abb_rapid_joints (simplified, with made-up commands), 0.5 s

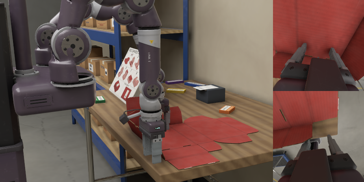R joints 6 14 75 91 7 0 -12, 290 -213 34, 0 0 -100, -1 -100 0, 60. L joints -16 49 37 76 0 18 -74, 441 76 15, 0 0 -100, -100 1 0, 81. Torso joints 782. Base. Camera -134 -1180 494, 35 91 -23, 93 -37 -3
T_ROB_R: MoveAbsJ [5.9,13.9,74.8,91.2,6.6,0.1,-12.2], v10, fine, tool0;
T_ROB_R: g_MoveTo 60.1;
T_ROB_L: MoveAbsJ [-16.4,49.5,36.8,75.6,0.0,18.2,-74.3], v10, fine, tool0;
T_ROB_L: g_MoveTo 80.6;
Set_torso [782.0];
Set_base [0.0,0.0,0.0];

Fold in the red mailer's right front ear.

T_ROB_R: MoveAbsJ [5.5,14.9,73.6,91.5,6.8,0.0,-12.2], v10, fine, tool0;
T_ROB_L: MoveAbsJ [-16.3,51.5,36.7,74.2,0.7,18.2,-74.8], v20, fine, tool0;
T_ROB_L: g_MoveTo 80.9;
Set_torso [780.6];
